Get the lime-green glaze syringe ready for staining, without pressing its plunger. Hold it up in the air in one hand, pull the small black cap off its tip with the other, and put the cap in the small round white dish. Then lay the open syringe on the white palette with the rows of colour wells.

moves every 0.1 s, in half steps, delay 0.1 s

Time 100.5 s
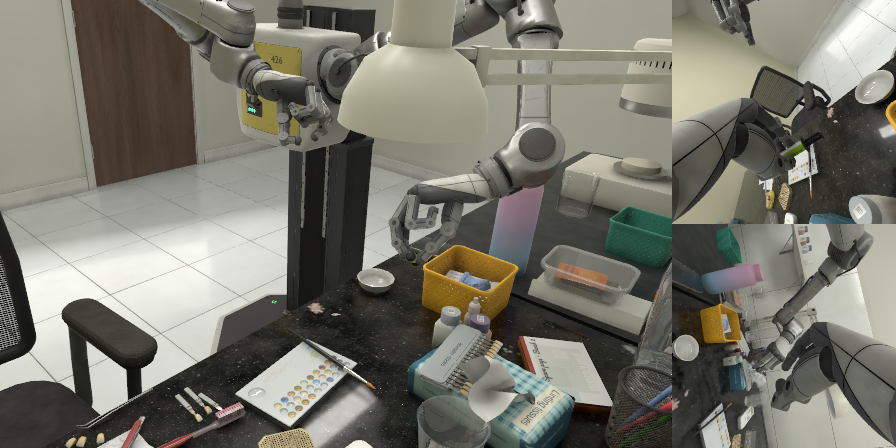C523 R493560478522568430594465496006t517535622i518567624m507547581r489543572e392494554 L535590436462585462588520457010t516463634i526437636m507437635r489453560e583494506

R501504498508496490500 L483494524486534503500t503473489
R503504499508496490500 L485494524483534505500t503473489
R503504497510496491500 L485494522483532505500t503473489
R503504497510496491500 L484494522484532503500t503473489
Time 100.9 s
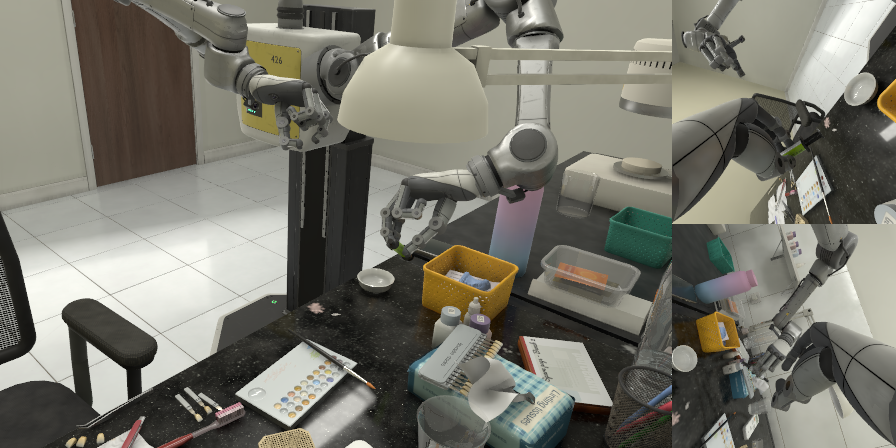C523 R493562477529571435591459496006t517535622i518567624m507547581r489543572e391497553 L531589440451579463574516434010t516463634i526437635m507437635r489453560e583496505

R505504498507496492500 L484494522484532503500t503473489
R503504497507496492500 L483494524484534503500t503473489
R503504497508496490500 L483494524484534503500t503473489
R503504497508496490500 L484492522485532505500t503473489
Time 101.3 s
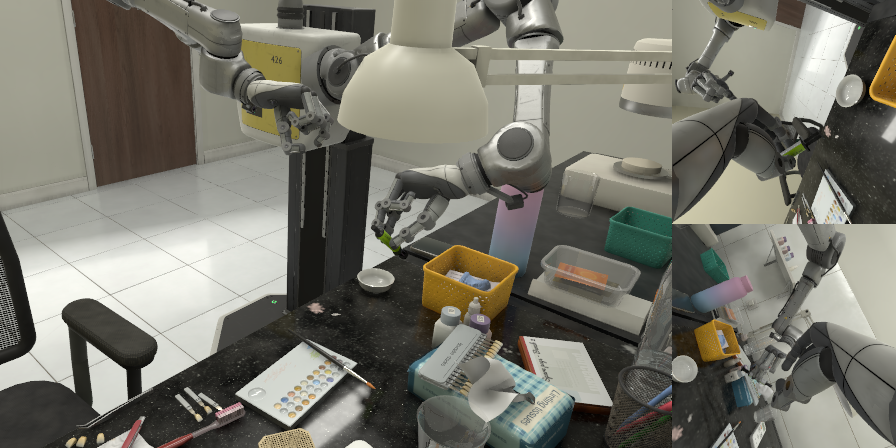C523 R495563476536572441588453496006t517535622i518567624m507547581r489543572e391499551 L527588445440573468555508417010t516463634i526437635m507437635r489453560e583497504

R503506497507496492500 L484492522485532505500t503473489
R503506497507496492500e514508490 L484494522484532503500t503473489
R506506496507496492500 L484494522484532503500t503473489
R506504496505496493500 L484494522484532503500t503473489
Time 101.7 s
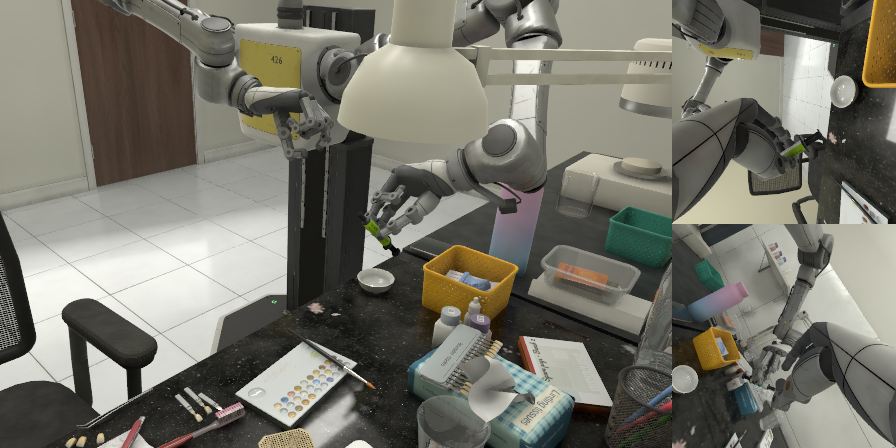C523 R495564475541573446585448495006t517535622i518567624m507547581r489543572e392501550 L524587449432569474536500407010t516463634i526437635m507437635r489453560e583498503

R505506498505496493500 L482494521484534503500t502473489
R505506498506498494500 L481492523484534503500t502473489
R506508496506498494500 L482492521483532505500t502473489
R506508494505498493500 L484494522483532505500t502473489
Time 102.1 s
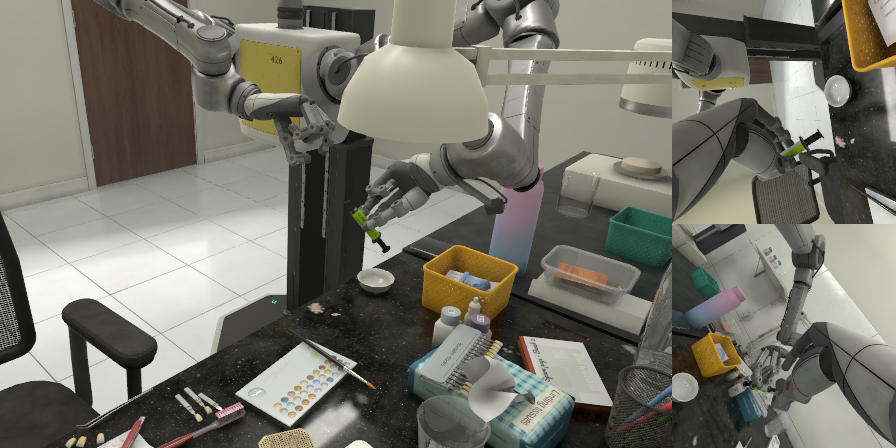C523 R497566474547573451583444495006t517535622i518567624m507547581r489543572e394504548 L519586454424563485509487401010t516463634i526437635m507437635r489453560e583499502

R506510494504498495500 L484494522484532503500t502473489
R508512495504498495500 L482492521486532503500t502473489
R508512495 L482492519486530503500t502473489
R508510495501500498500 L485494518486528503500t502473489
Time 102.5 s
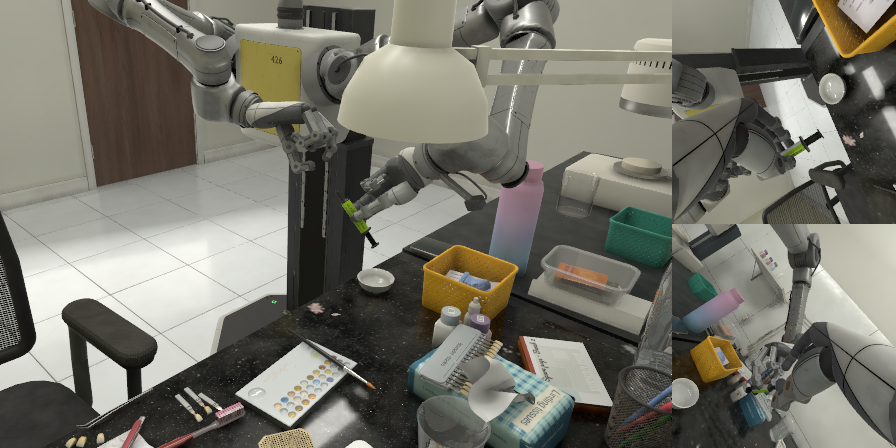C523 R499569472550573454581441494006t517535622i518567624m507547581r489543572e396508546 L515584458420560496486475404010t516463634i526437635m507437635r489453560e583500501

R508508496 L487494519489524502500t502473489
R507508498 L488494517491520501500t502473489
R505508498500500500500 L489494513491518501500t502473489m499513494
R505506498 L492496510493514502500t502473489
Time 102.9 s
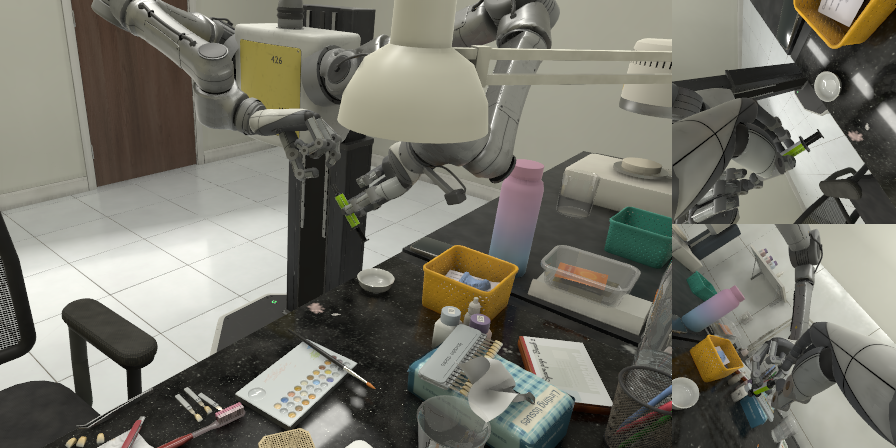C523 R500572470550573454581441494006t517535622i518567624m507547581r489543572e398510544 L512584462419559504471467410010t516463634i526437635m507437635r489453560e583501500

Lt502473489
L499498504t502473489
Lt502473489
L499496502498500499500t502473489
Lt502473489
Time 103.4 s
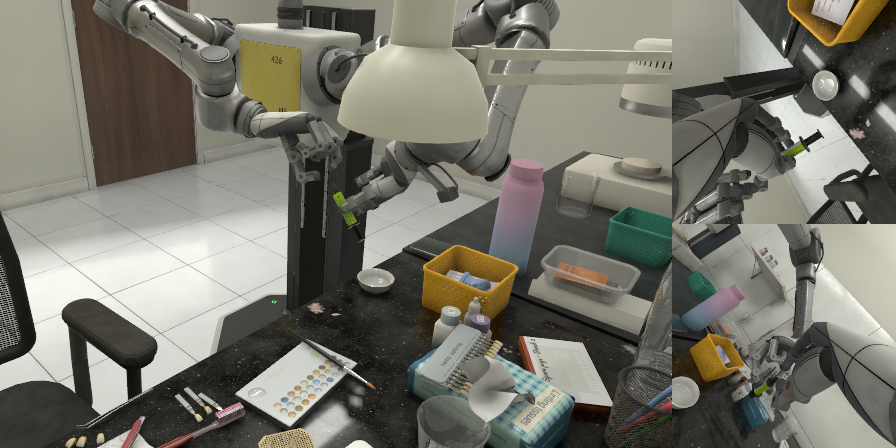C523 R501572470550573454581441494006t517535622i518567624m507547581r489543572e399510544 L512584462419559506469466411010t516463634i526437635m507437635r489453560e583501500

R501500503 Lt502473489
R509506499 Lt502473489
R515514495 Lt502473489
R515518493 Lt502473489
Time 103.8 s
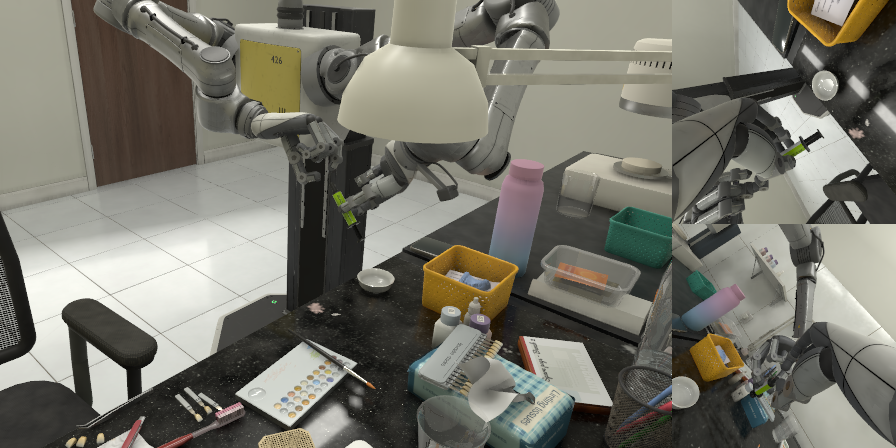C523 R502573469550573454581441494006t517535622i518567624m507547581r489543572e400512543 L512583462419559506469466411010t516463634i526437635m507437635r489453560e583501500

R514518492 Lt502473489
R513514494 Lt502473489
R508510495 L501498504t502473489
Lt502473489
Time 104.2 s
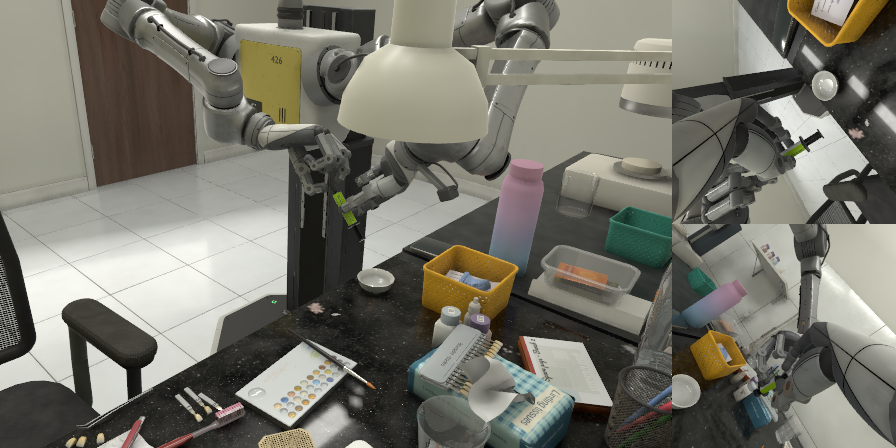C523 R505577467550573454581441494006t517535622i518567624m507547581r489543572e403515542 L512584462419559506469466411010t516463634i526437635m507437635r489453560e583501500

Lt502473489
Lt502473489
Lt502473489
R501498503t500501500i500498500 Lt502473489
Rt501504500i501494500 Lt502473489
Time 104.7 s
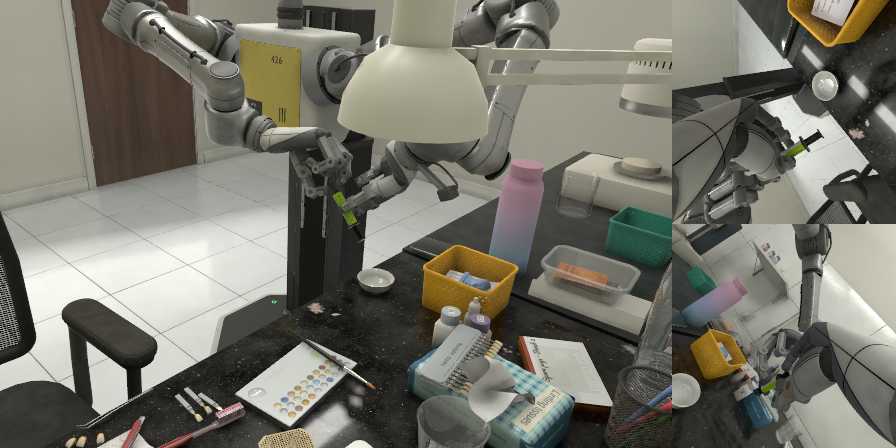C523 R505578467550573454581441494006t517535622i518567624m507547581r489543572e403516541 L512584462419559506469466411010t516463634i526437635m507437635r489453560e583501500

Lt502473489
Rt501504500i501494499 Lt502473489
Rt501504500i501494499 Lt502473489
Rt501504500 Lt501473489
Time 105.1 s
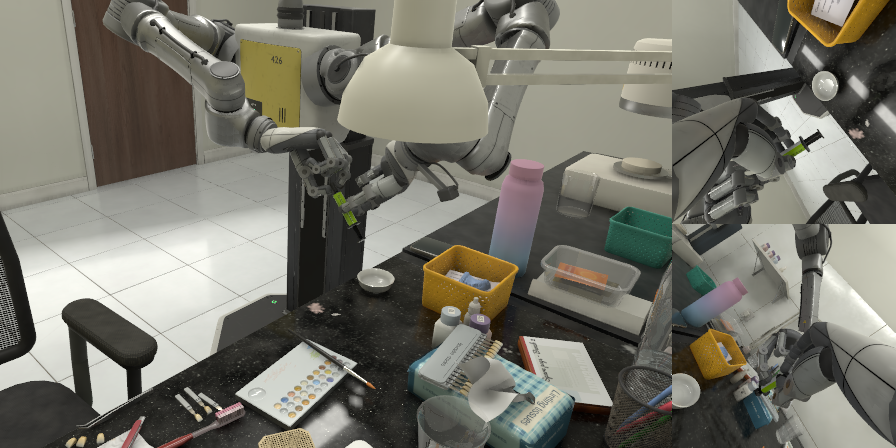C523 R506578467550573454581441494000t518539622i519561624m507547580r489543572e404516541 L512584462419559506469466411010t516463634i526437635m507437635r489453560e583501500

Rt500501499i500498499r500500499 Lt501473489
Rt500504498i500497497m500500497r500500498 Lt501473489
Rt500505498i500495497r500500497 Lt501473489
Rt500505498m500500496r500500497 Lt501473489
R499498504t500505498i501495498m500500497r500500497 Lt501473489
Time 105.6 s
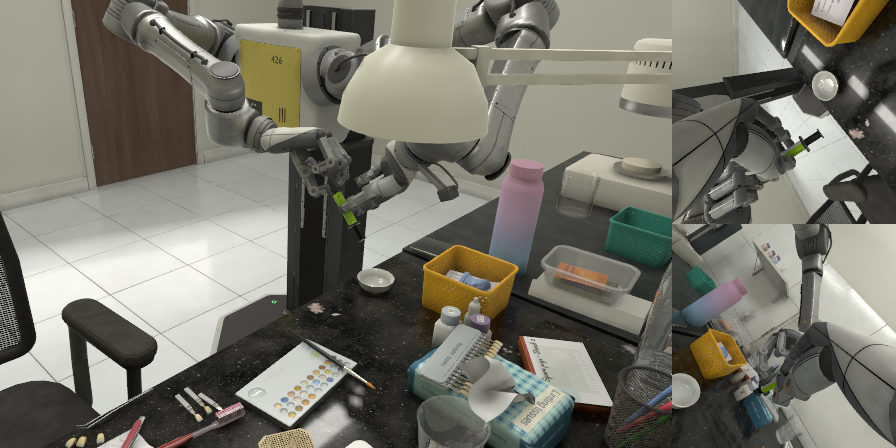C523 R506578467550573454581441494000t518540622i519559623m507547578r489544570e404516541 L512584462419559506469466411010t516463634i526437635m507437635r489453560e583501500

Rt500506498m500500497r500500497 Lt501473489
Rt500506498m500500497r500500497 Lt501473489
Rt500506498m500500497r500500497 Lt501473489
Rt500506498i501494497m500500497r500501497 Lt501473489
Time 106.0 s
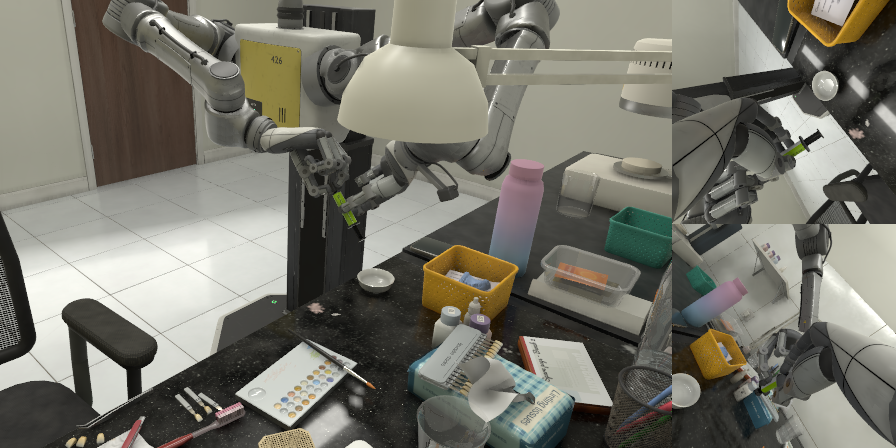C523 R505578467550573454581441494000t518540622i519559623m507547574r489544566e403516541 L512584462419559506469466411010t516463634i526437635m507437635r489453560e583501500

Rt500505498m500500497r500501497 Lt501473489
Lt501473489
Rt500504499i501495498m500500497r500501498 Lt501473489
Rt500503499i500496498m500501498 Lt501473489
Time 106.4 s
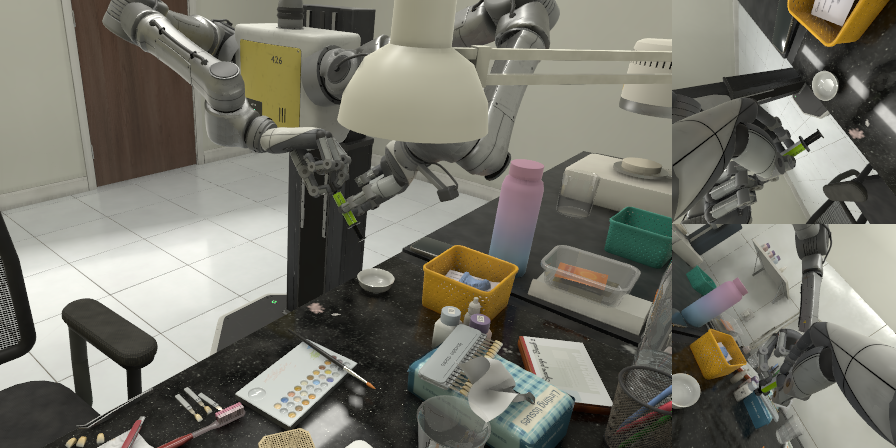C523 R505578467550573454581441494000t518540622i519559623m507547571r489545562e403516541 L512584462419559506469466411010t516463634i526437635m507437635r489453560e583501500

Rt500505499i501495498m500501499r500501500 Lt501473489
Rt501511496i502490495m500501501 Lt501473489
Rt501517493i503484491m500500501 Lt501473489
R499496504t501517492i503483489m500500499r500501499 Lt501473489
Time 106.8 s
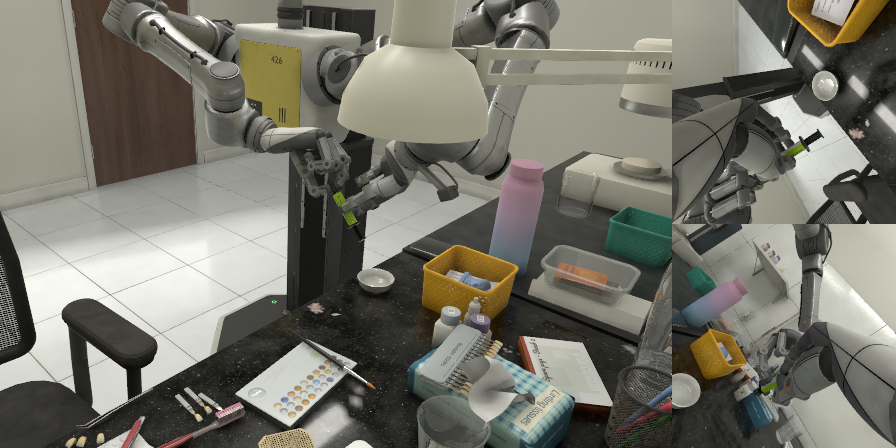C523 R505578467550573454581441494000t518541622i520559624m507548570r489546562e403516541 L512584462419559506469466411010t516463634i526437635m507437635r489453560e583501500

R498494506t501513495i502487493r500501498 Lt501473489
R495492507t501511495m500501498 Lt501473489
R495490509t501514494i501485492 Lt501473489
R495490509t501514493i499488492 Lt501473489
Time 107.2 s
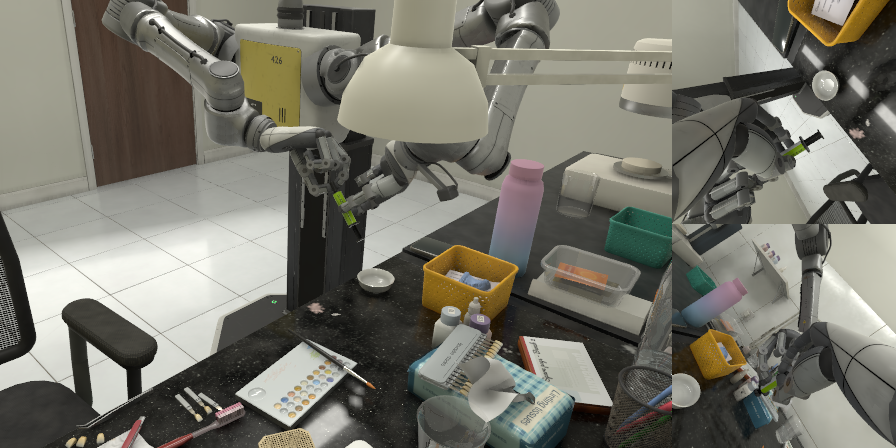C523 R505577467550573454581441494000t519545621i523553621m507549568r489547560e402515542 L512583462419559506469466411009t516463634i526437635m507437635r489453560e583501501

R497492508t501515493i500488492 Lt501473489
R495492507t501518492i502485490 Lt501472489
R495490507t501517492i502486490 Lt501473489
R495488509t501513495i502489494m500500498r500501499 L499498504t501472489
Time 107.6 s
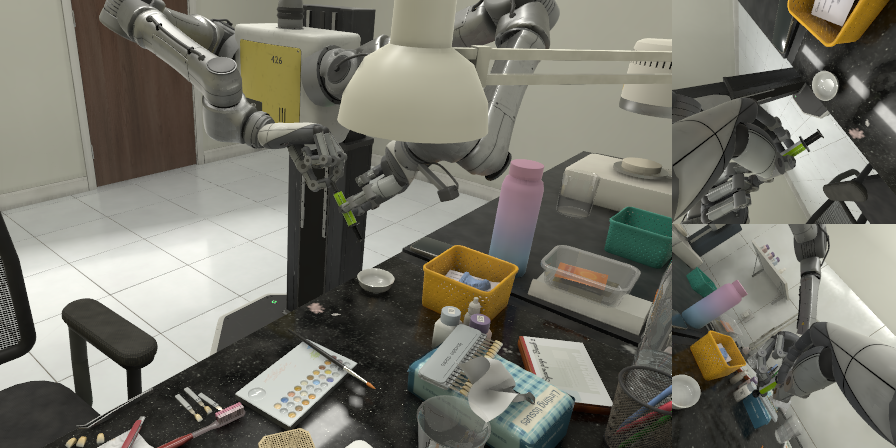C523 R504576468550573454581441494000t519544621i521553621m507549568r489547560e402514542 L512584462419559506469466411010t516463634i526437635m507437635r489453560e583501500

R492488510t501511496i502491496m500500499 Lt501472489
R491486512t501514495i502489494 Lt501472489
R491484512t502517492i503485491r500499500 Lt501473489
R493488508t502520490i504483488 Lt501473489
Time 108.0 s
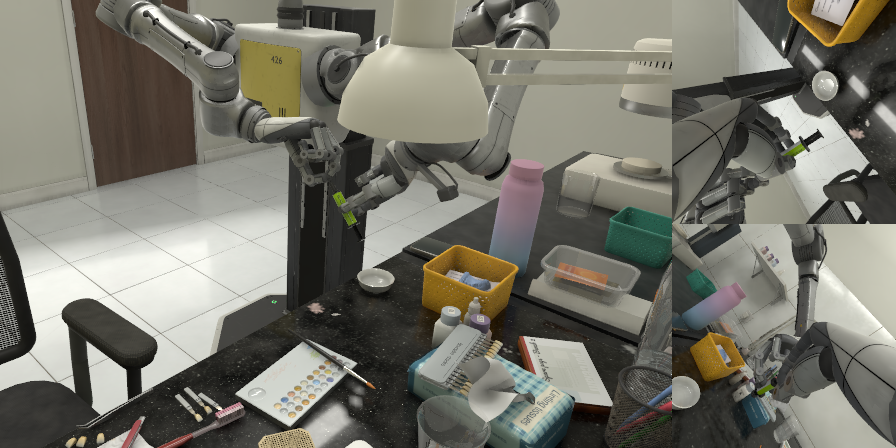C523 R502573470550573454581441494000t519544622i520554622m507549567r489548559e399511544 L512584462419559506469466411010t516463634i526437635m507437635r489453560e583501500

Rt503523488i504480486m500500501r500499501 Lt501472489
Rt503525487i505479485 Lt501472489
Rt504521490i504482488m500500499r500501499 Lt501472489
Rt504517491i504485489 Lt501473489
Rt502509495i502494495m500500502r500499502 Lt500473489
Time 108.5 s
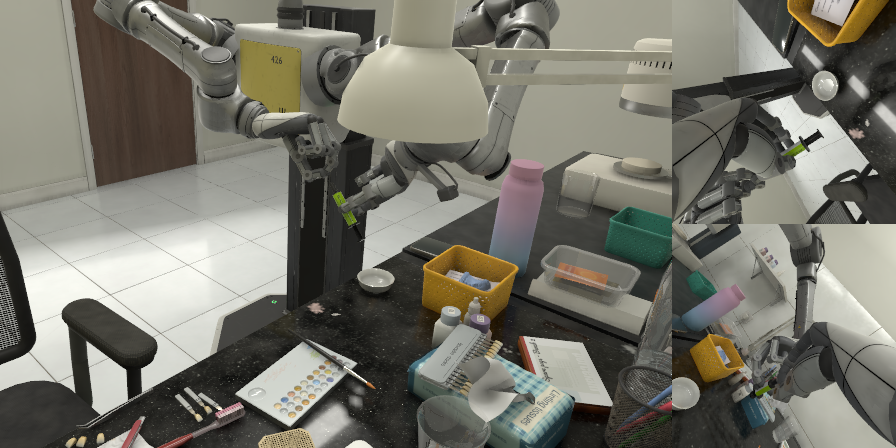C523 R502572470550573454581441494000t519544621i520554622m507549567r489547559e399511544 L512584462419559506469466411010t516463634i526437635m507437635r489453560e583501500

Rt500496499i500508500m500499505r500499507 Lt500472489
Rt498488501i498516502m500497510r500498508 Lt500472489i497514495
Ri498515503m500498509 Lt500472489
Ri498509502m500499508r500499505 Lt500472489
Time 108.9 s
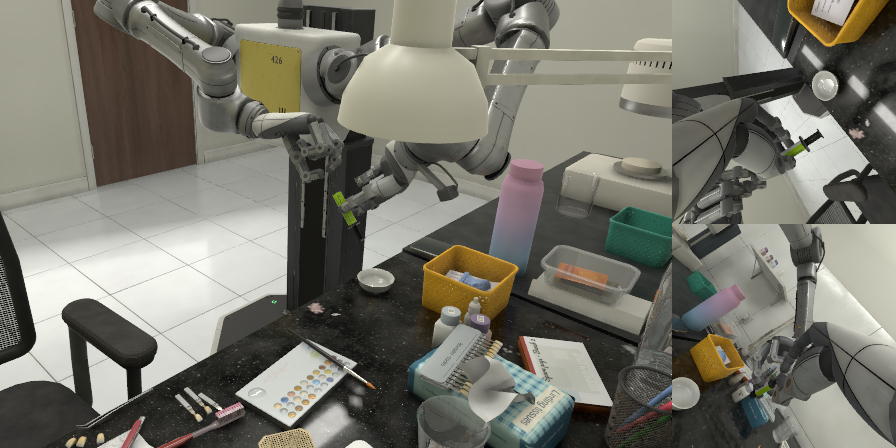C523 R502572470550573454581441494002t518538621i520564623m507547574r489545566e399511544 L512584462419559506469466411010t516463634i526437636m507437635r489453560e583501500

Rt499498501i499502501r500498505 Lt500473489
Ri499499500 Lt500473489
R501500503t500501500 Lt500473489
R503502499t500501500i500499500 Lt500473489
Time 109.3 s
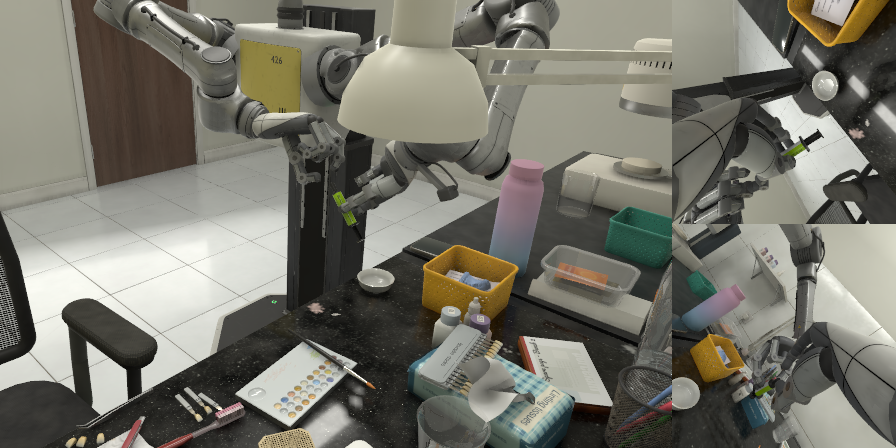C523 R502572470550573454581441494009t517533622i518569624m507546579r489543571e399511544 L512584462419559506469466411010t516463634i525437636m507437635r489453560e583501500

R506506496t500501500i500499500 Lt500473489
R508510495t500501500 Lt500473489
R511512493t500501500 Lt500473489
R511512493 Lt500473489
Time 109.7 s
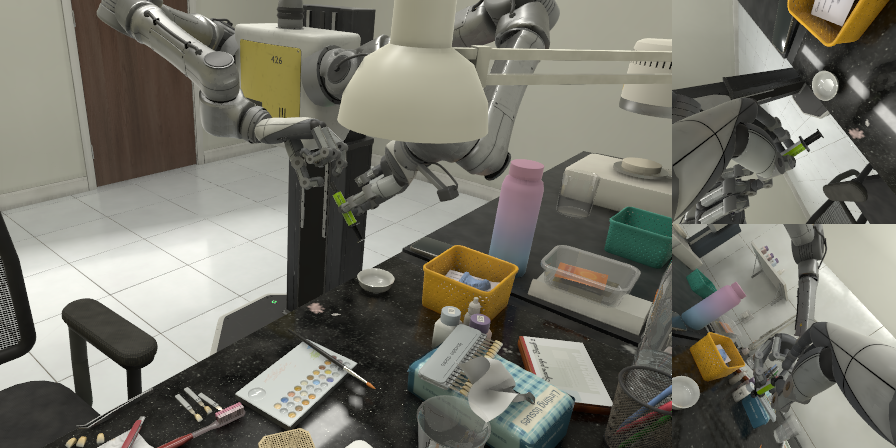C523 R503575469550573454581441494007t517534622i518568624m507546579r489543572e400512543 L512584462419559506469466411010t516463634i525437636m507437635r489453560e583501500

R508510495t500501500 Lt500473489
R508508496 Lt500473489
R507506498 Lt500473489
R503502499 Lt500473489
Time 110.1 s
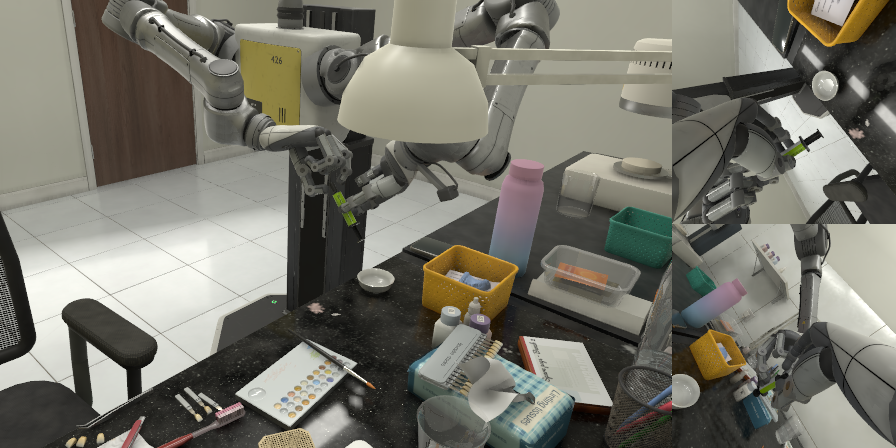C523 R505577467550573454581441494007t517535622i518568624m507546579r489543572e404515541 L512584462419559506469466411010t516463634i525437636m507437635r489453560e583501500

R500500500 Lt500473489
Lt500473489
Lt500473489
Lt499473489
R501498503 Lt499473489
Rt500503500i500498500 Lt499473489
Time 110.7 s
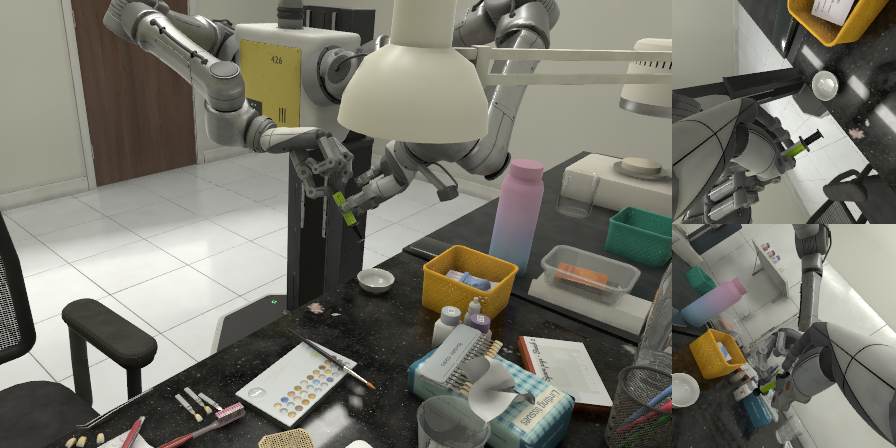C523 R506578466550573454581441494006t517535622i518568624m507546579r489543572e404516541 L512584462419559506469466411010t516463634i525437636m507437635r489453560e583501500

Rt501505500i500496500 Lt499473489
Rt501505500 Lt499473489
Rt501505500i501496500 Lt499473489
Rt501505500i501496500 Lt499473488
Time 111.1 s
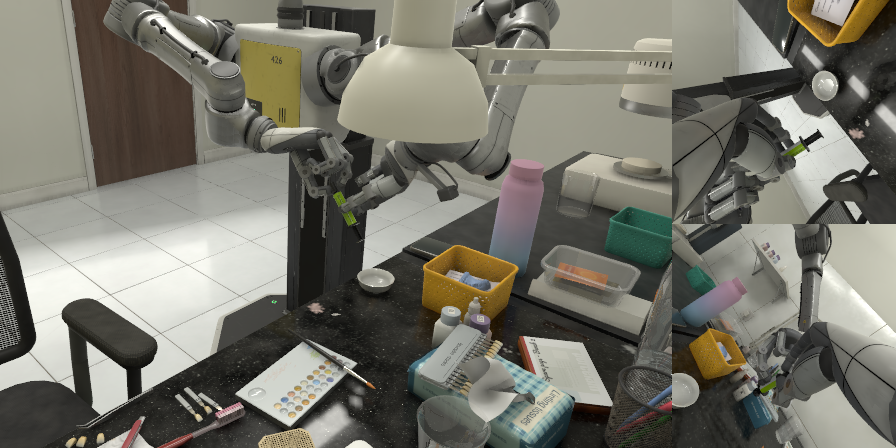C523 R506578466550573454581441494000t518539623i519564624m507546579r489543572e404516541 L512584462419559506469466411010t516463634i525437636m507437635r489453560e583501500

Rt500501500i500496500 Lt499473488
Rt500499500i500495500 Lt499473488
Rt501503499i500498499r500500499 Lt499473489
Rt502508497i501496497m500501498r500501497 Lt499473489
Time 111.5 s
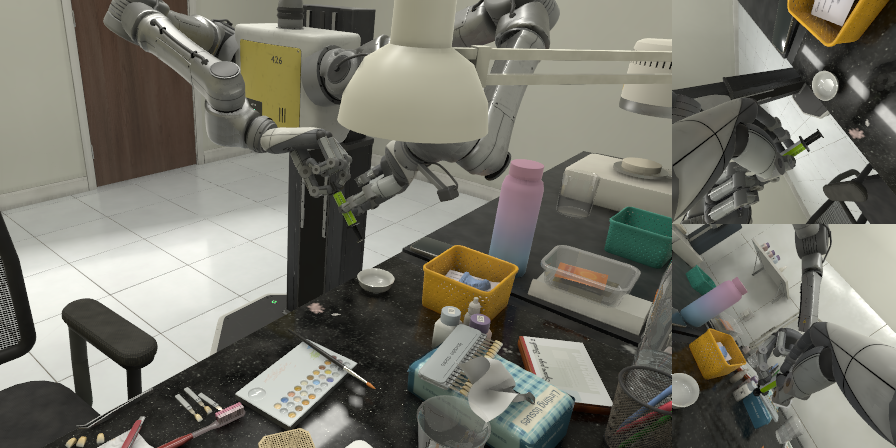C523 R506578466550573454581441494000t518540623i519561625m507546579r489543571e404516541 L512584462419559506469466411010t516463634i525437636m507437635r489453560e583501500

Rt501510496i501495496m500500496r500500497 Lt499473489
Rt501508497i501494497r500500497 Lt499473489
Rt501508497m500500497r500500497 Lt499473489
Rt500508498m500500497r500500497 Lt499473489
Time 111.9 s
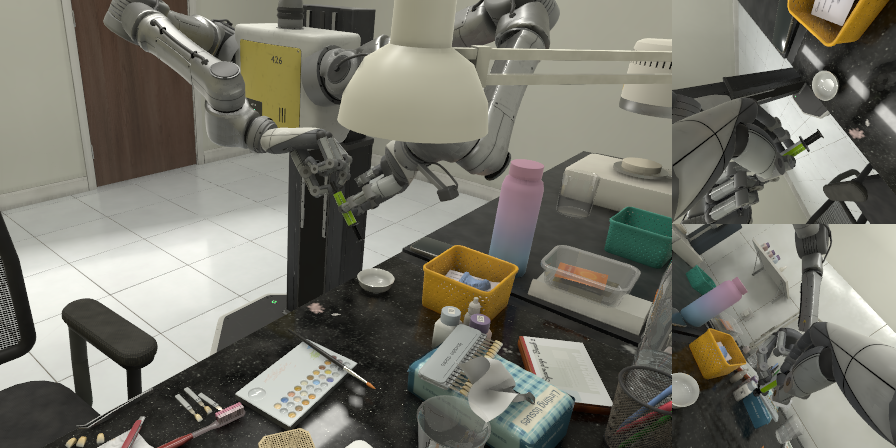C523 R506578466550573454581441494000t518542622i519561624m507547576r489544568e404516541 L512583462419559506469466411010t516463634i525437636m507437635r489453560e583501500

Rt500507497m500500497r500500497 Lt499473489
Rt500507497m500500497r500501497 Lt498473489
Rt500507497m500500497r500501497 Lt498473489
Lt498473489
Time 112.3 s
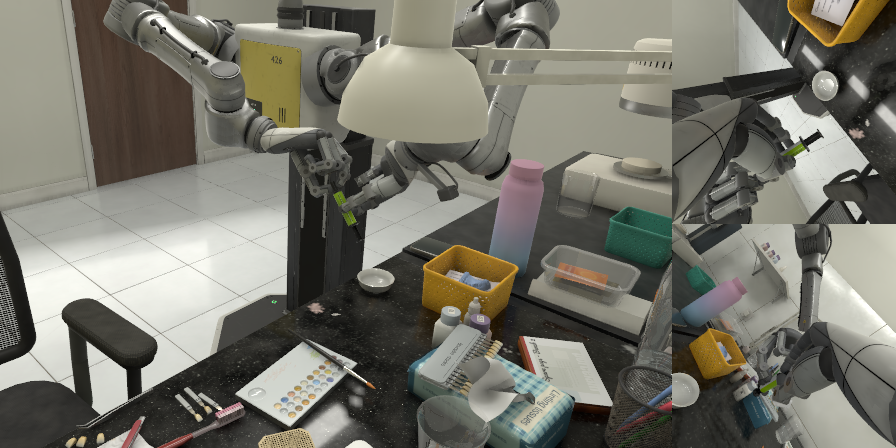C523 R506578466550573454581441494000t518542622i519561624m507547572r489544564e404516541 L512583462419559506469466411010t516463634i525437636m507437635r489453560e583501500

Rt500507498m500500497r500501497 Lt498473489
Lt498473489
Lt498473489
Rt500507497m500501499r500501499 Lt498473489
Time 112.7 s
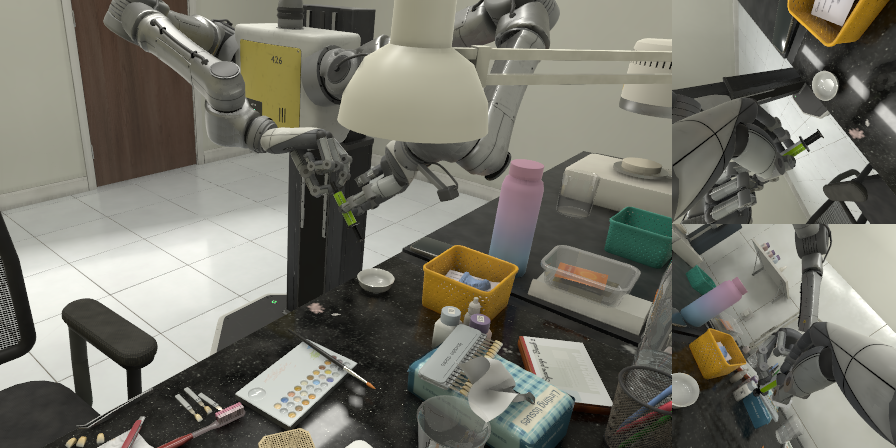C523 R506578466550573454581441494000t518542623i519561624m507547569r489546561e404516541 L512584462419559506469466411010t516463634i525437636m507437635r489453560e583501500

Rt501512495i502490495r500501500 Lt498473489
Rt502520490i504481489m500501501r500500501 Lt498473489
Rt503528485i506475483m500501501r500500501 Lt498473489m499512494
Rt503528485m500501500 Lt498473489
Rt503529485r500501499 Lt498473489
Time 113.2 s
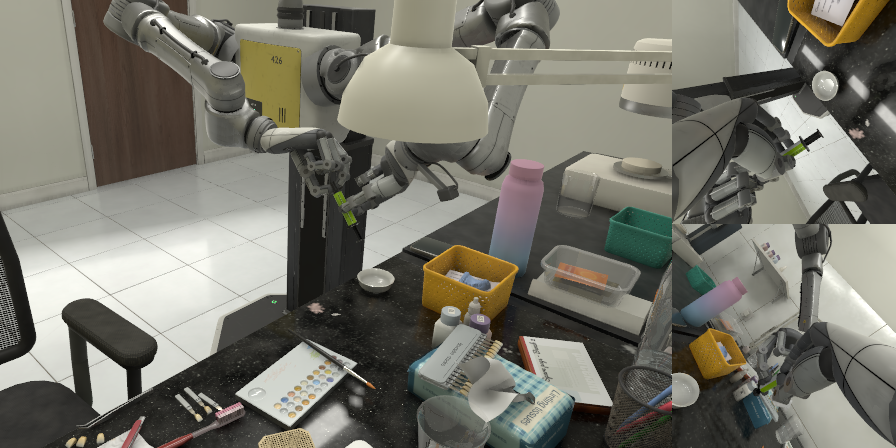C523 R506578466550573454581441494000t518542622i519561623m507548569r489546561e404516541 L512583462419559506469466411010t516463634i525437636m507437635r489453560e583501500

Rt503526486i505477485m500500498 Lt498473489
Rt502520490i504482489m500500498r500501498 Lt498473489
Rt501515493i503487493m500501498 Lt498473489
Rt501514494i502488494m500500499 Lt498473489
R501496504t501514494 Lt497473489
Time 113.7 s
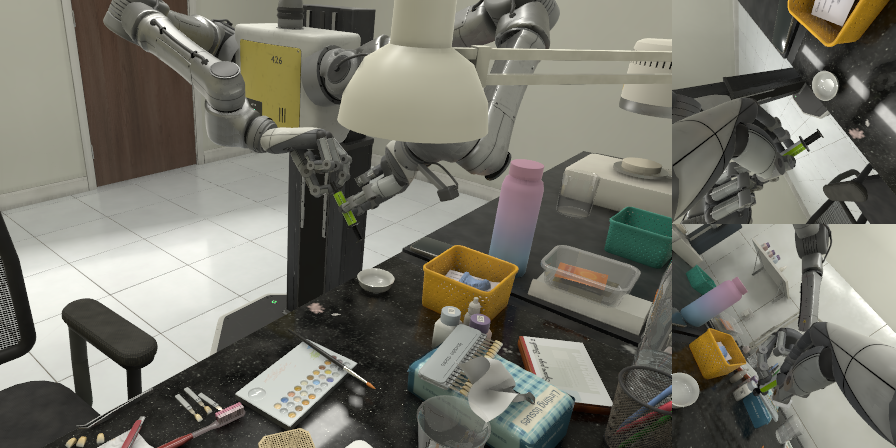C523 R506578466550573454581441494000t518543623i520561624m507549567r489547559e404516541 L512583462419559506469466411010t516463634i525437636m507437635r489453560e583501500

Rt501514494i501487493m500500501 Lt497473489
R498494506t501515493r500500501 Lt497473489
R495492507t501516493i503486493 Lt497473489
R495490507t501517492i503485492 Lt497473489
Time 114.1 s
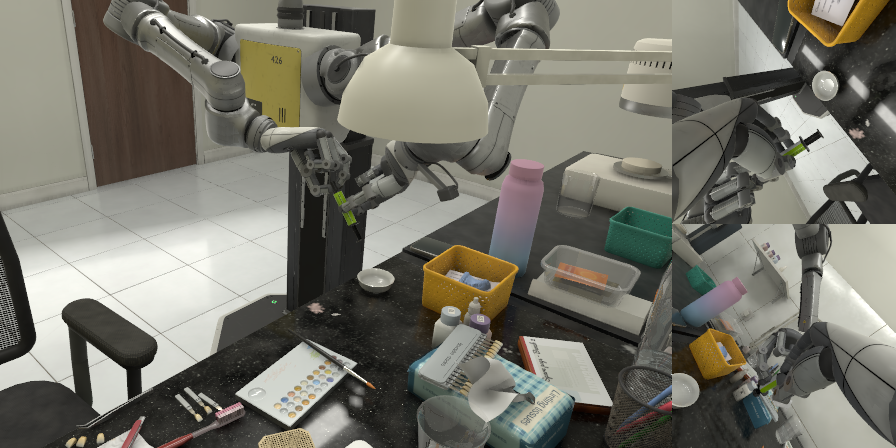C523 R506577466550573454581441494000t518542623i519561624m507549567r489547559e404515541 L512583462419559506469466411010t516463634i525437636m507437635r489453560e583501500

R495490507t502519490i504483490 Lt497473489
R495490507t502522488i503480487 Lt497473489
R495488507t503525486i505478485 Lt497473489
R495488509t503528484i506476483 Lt497473489
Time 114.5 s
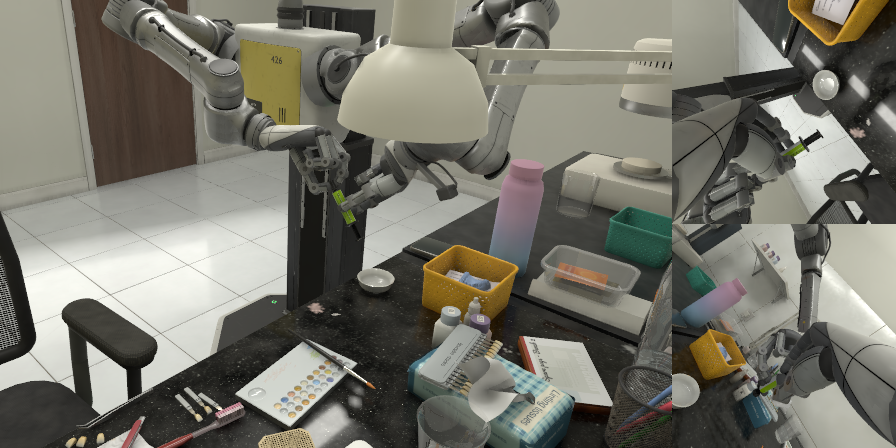C523 R505577467550573454581441494000t518542623i519560624m507549568r489547560e403514542 L512583462419559506469466411010t516463634i525437636m507437635r489453560e583501501

R495488509t503529483i506475482 Lt497473489
R495492507t503526485i505477484 Lt497473489
Rt502521489i504482489m500500499r500500499 Lt497473489
Rt501515493i503487493 Lt497473489
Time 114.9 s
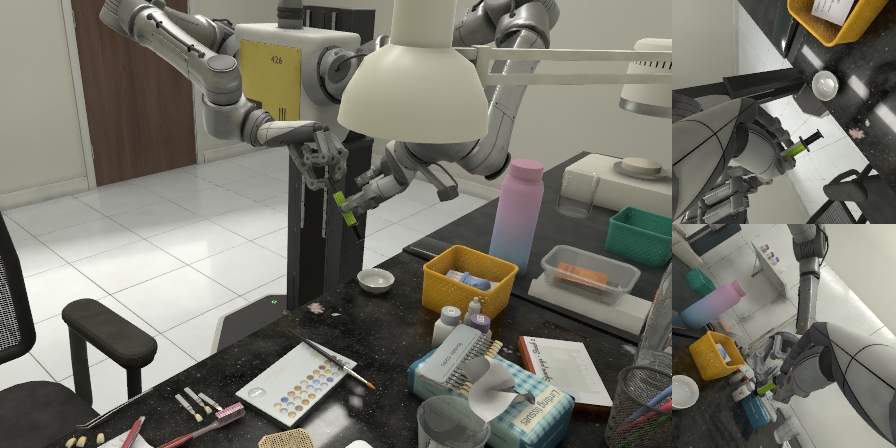C523 R504575468550573454581441494000t518543623i519561624m507549568r489547560e402513542 L512584462419559506469466411010t516463634i525437636m507437635r489453560e583501500

Rt501514493i502488493 Lt496473489
Rt501514493 Lt496473489
R498496506t501512494i501490494 Lt496476490i498513495m499511495
R493486512501502498500t501510495i502491495m500500501 Lt495478492i498512496m499509496
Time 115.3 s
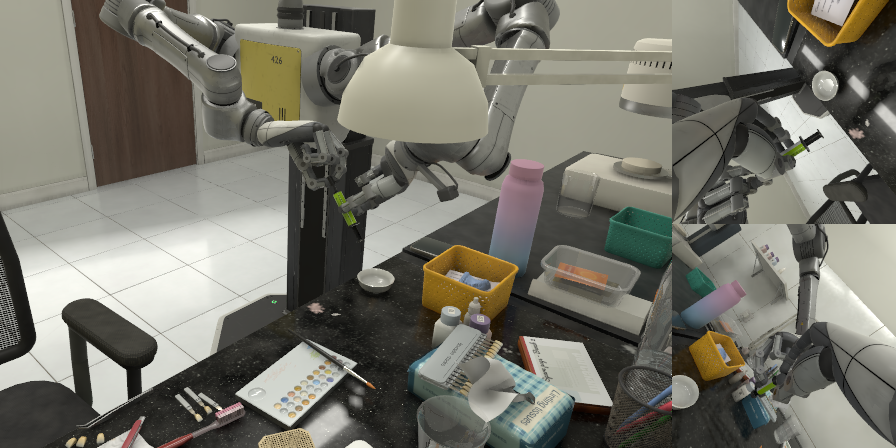C523 R504575468550573454581441494000t518543623i519561624m507549567r489547559e402513542 L512584462419559506469466411010t516463634i525437636m507437635r489453560e583501500

R490482516505504498500t500509496i501493496r500500501 Lt495480493i499511496
R493492512511506493500t500508497i500493497 Lt495481493i499510496m500508496
R501504509516510491500t500508497i501494497 L498500499498500499500t494482493
R506512506521512489500t500507497 L493508489492504499500t494482494i498508497m500507497
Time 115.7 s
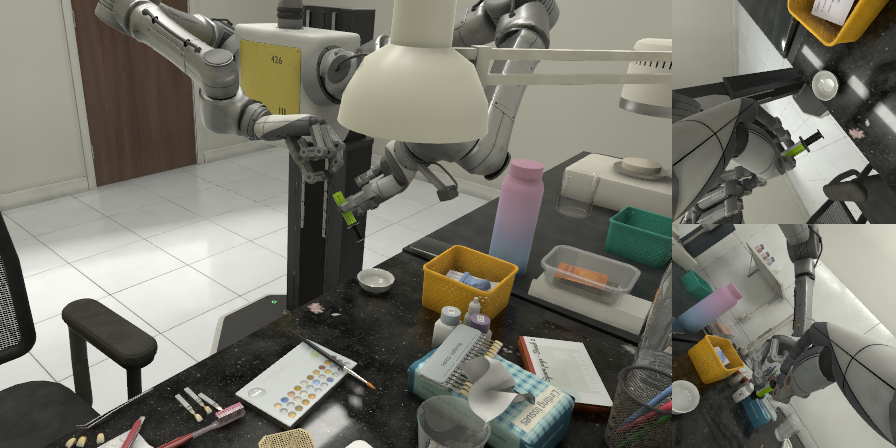C523 R503573470551574456578439488000t518543623i519561624m507549568r489547560e399513543 L512584462419559505469466411010t516463634i527437635m507437635r489453560e583501500

R508516507524514487500t500506497i501495497 L487516478485508501500t494483494
R508518507524516485500t500506497 L481524470480512501500t494483494
R508518507524516485500t500506497 L477528464476514502500t494483494
R508516507524516485500t500506498i501495498 L475532457472514501500t494483494
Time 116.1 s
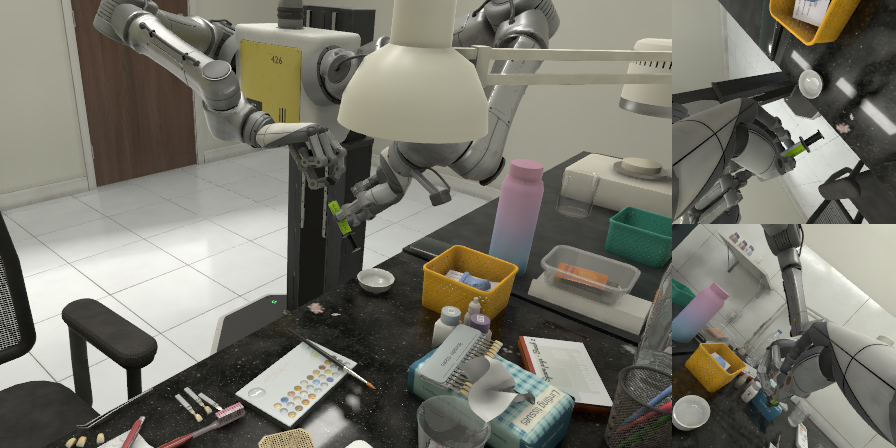C523 R505577471554576464569436468000t518543622i519561624m507549568r489547560e397519542 L509588456419559504463455418010t516464634i526437635m507437635r489453560e583507495

R510516508524516487500t500506498m500499500r500499500 L474536454470516500500t494483494
R510518508524516487500t500506498 L473534452468518499500t494483494
R509518505524516485500t500505498 L473532452469520497500t494483494
R508518507524516485500t500505498 L474528454470522493500t494483494
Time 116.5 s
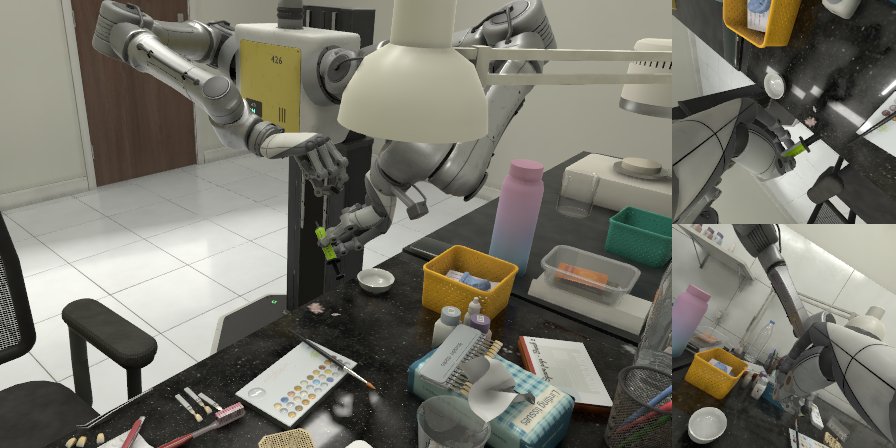C523 R507581472557577471560437450000t518543623i519561624m507549568r489546560e396526542 L504595447419559502455441433010t516464634i526437635m507437635r489453560e581514490

R508518507524516485500t500505497 L477526458472522490500t494483494
R508516507523516485500t500505497m500500501 L479522458474522489500t494483494
R508518507523516485500t500505498 L480518461477524487500t494483494
R508518507524516485500t500505498 L483516464478524484500t494483494
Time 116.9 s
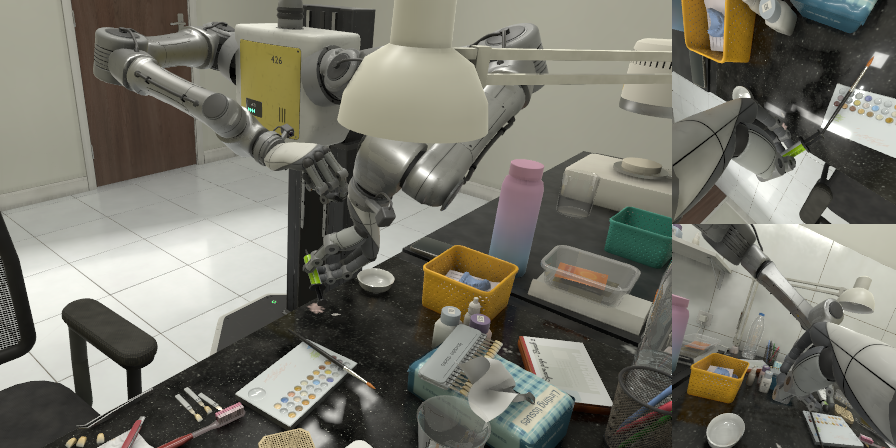C523 R509586473563574478544443431000t518543622i519561624m507548568r489546560e393543542 L498602435424565504440432458010t516464634i526437635m507437635r489453560e576526481

R508518507524516485500t500506498 L484512467479524482500t494483494
R509518510524516485500t500506498r500500501 L486508469480524480500t494483494
R509518510524516485500t500506498 L487508472480522478500t494483494
R508518507524516485500t500505498e511548506 L487506472483522477500t494483494
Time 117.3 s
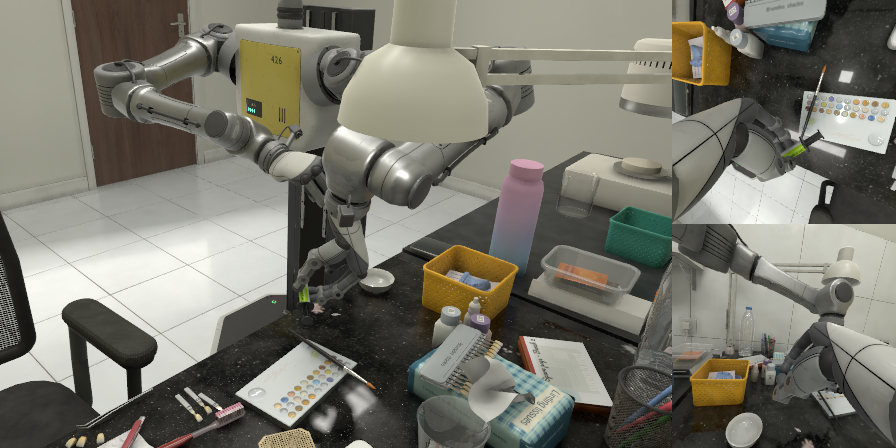C523 R511590474569571484529454416000t518543623i519561624m507548569r489546561e393560544 L495606427435575507425437481010t516464634i526437635m507437635r489453560e570532475

R508520507524516487500t500505498e514532503 L488504474485524476500t494483494
R510520508524516487500t500505498e514528503 L491502478485524476500t494483494
R510520508524516485500t500505497e515526501 L490500479485522476500t494483494
R510520508524516485500t499505497e513518500 L492500480486522474500t494483494
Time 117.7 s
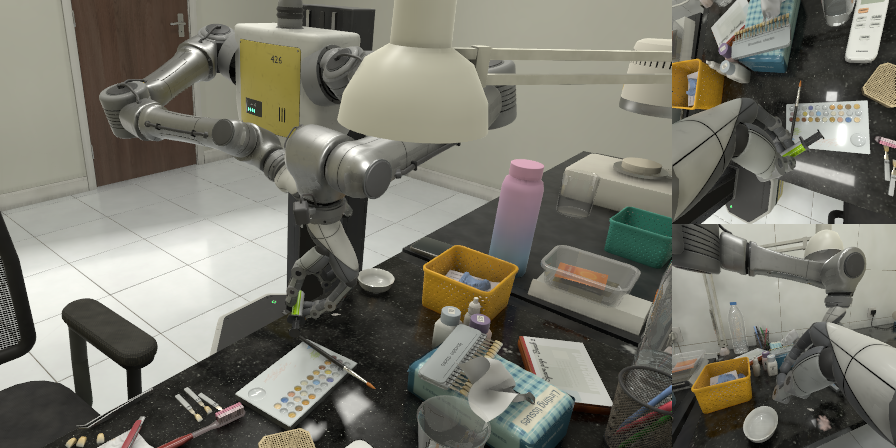C523 R513594475574566488516467407000t518543623i519561624m507548569r489546561e395565545 L494608422448585508415448499010t516464634i526437635m507437635r489453560e563534471

R510522508524516485500t499505498e515516499 L492500480486522474500t494483494
R512524509524516487500t499506498e517516500 L492500482486522474500t494483494
R512526509524516487500t499506498e518514498 L492502482486522474500t494483494
R514528507524516487500t499506498e520510497 L490504481486522474500t494483494
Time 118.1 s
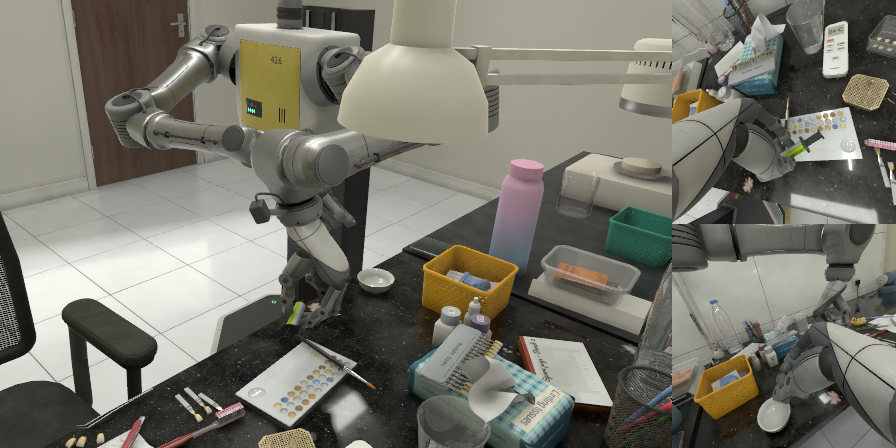C523 R515599476580560491501484401000t518543622i519561624m507548569r489546561e397570545 L493609417466594507408465518010t516464634i526437635m507437635r489453560e556536467

R517532506524514487500t499506498e522512497 L490506481486522474500t494483494
R518536504524514487500t499506498e525510496 L492508482488520474500t494483494
R519540505521514489500t499506497e527510495 L493512485489520477500t494483494
R524544504515510493500t499505497e532506495 L494516487490518481500t494483494
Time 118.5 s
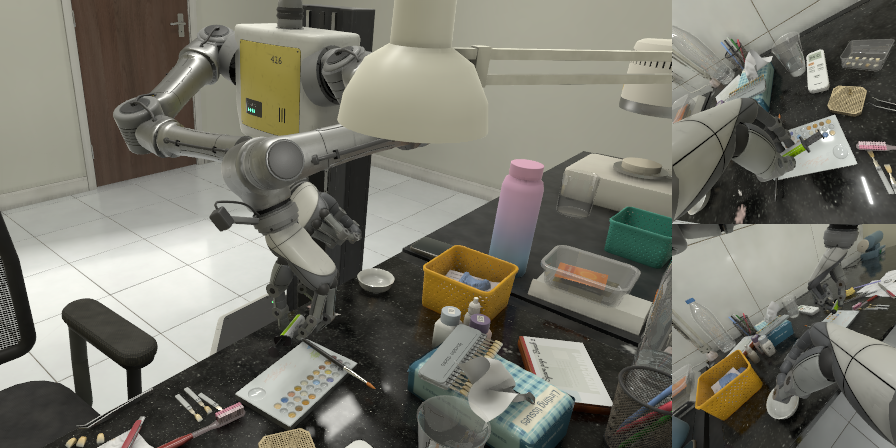C523 R519606477585553492489503401000t518543623i519561624m507548569r489546561e401573545 L492611412485599502408486536010t516464634i526437635m507437635r489453560e548538463

R523546502510508495500t499505497e532506495 L495522490491514484500t494483494
R521540501t499506498 L498532495493508489500t494483494
R515532499t499506498 L498532499496504494500t494483494
R510514502500500500500t499506498 L499518502t494483494
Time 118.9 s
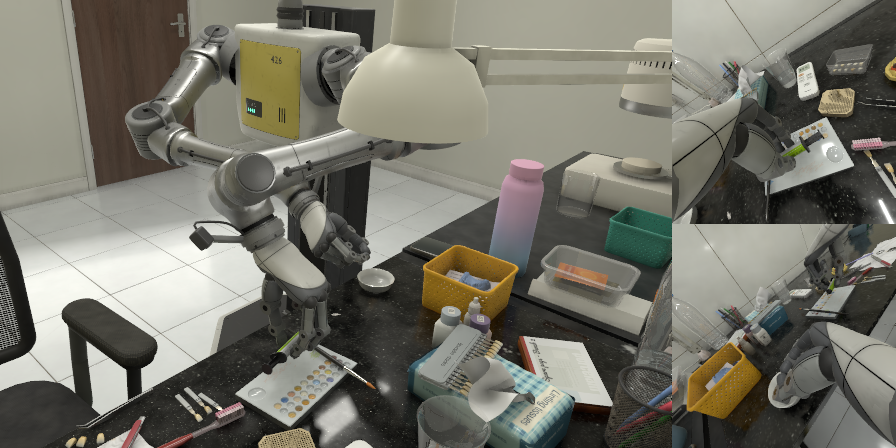C523 R524617477586550492484512402000t518543622i519561624m507548569r489546561e409577545 L491617408498600497411499546010t516464634i526437635m507437635r489453560e542542461

R503502503t499506498 Lt494483494
Rt499506498 Lt494483494
Rt499506498 Lt494483494
R499500502t499505497 Lt494483494
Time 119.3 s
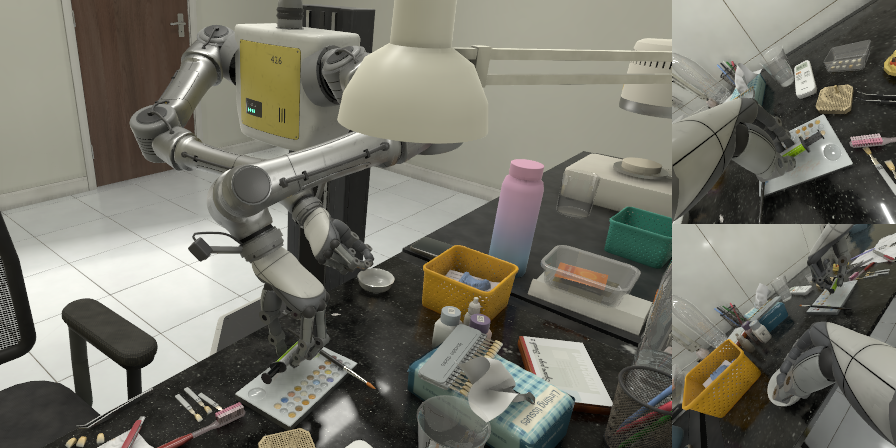C523 R525618477587549492484512402000t518543623i519561624m507548569r489546561e409577545 L491619408498600496412500547010t516464634i526437635m507437635r489453560e542542461

R502508501t499505497 Lt494483494
R504514501t499505497 Lt494483494
R504516501t499506498 Lt494483494
R502516501t499506498 Lt494483494
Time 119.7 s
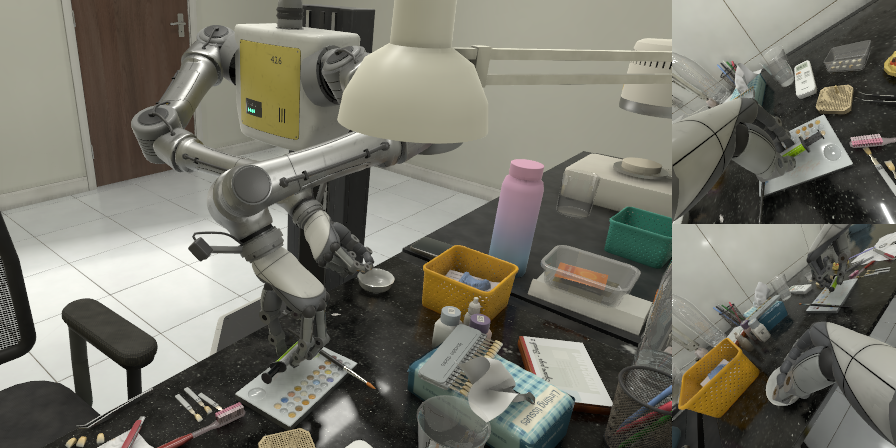C523 R525620476586550492484512402000t518543622i519561624m507548569r489546561e410578545 L491619408498600496411500547010t516464634i526437635m507437635r489453560e542542461

R500514500t499506498 Lt494483494
R499512502t499506498 Lt494483494
R501510503t499506498 Lt494483494
R501508503t499505498 Lt494483494
